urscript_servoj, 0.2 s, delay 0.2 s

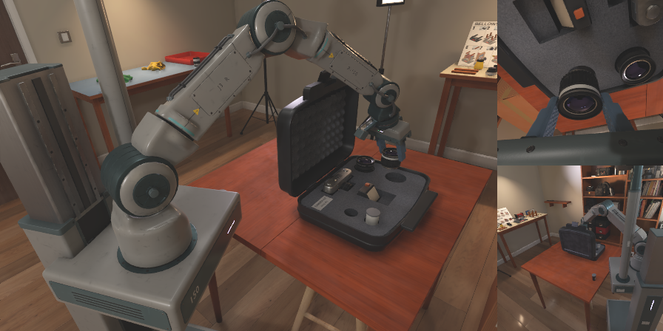R joints -56 50 -17 78 25 31 -20, 553 505 897, 28 30 -91, -75 66 -1, 55. Torso joints 506. Base. Camera 420 -395 1342, -30 82 -49, 95 30 -7
servoj([-0.9727, 0.8709, -0.2968, 1.3564, 0.4369, 0.5485, -0.3495])
rq_move(129)
set_torso([0.506])
set_base([0.000, 0.000, 0.0000])

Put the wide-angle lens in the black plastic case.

servoj([-0.9618, 1.0469, -0.3089, 1.1278, 0.4433, 0.5952, -0.2620])
rq_move(152)
set_base([0.000, 0.000, 0.0001])
